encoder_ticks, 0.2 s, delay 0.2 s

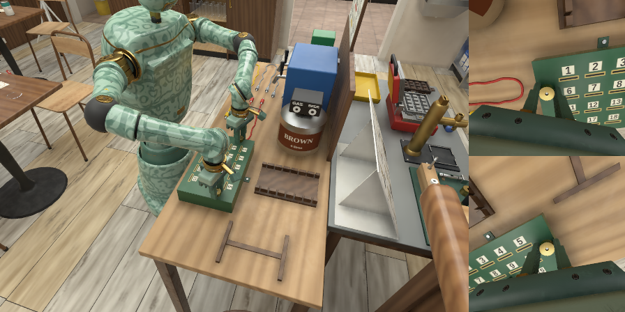R joints 116 53 -118 84 -106 87 6, 564 -376 74, 2 -1 -100, -7 -100 1, 27. L joints 104 -9 -102 65 -113 95 33, 514 -101 72, 2 -1 -100, -21 -98 0, 27. Torso joints 244. Base. Camera 859 -847 769, -32 64 -69, 89 45 0
3365,2656,703,3008,839,3038,2120,27,3231,1945,892,2784,767,3129,2418,27,244,0,0,2048

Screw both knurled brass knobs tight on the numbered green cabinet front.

3355,2661,720,3010,830,3051,2305,18,3242,1945,877,2788,789,3118,2234,18,244,0,0,2048
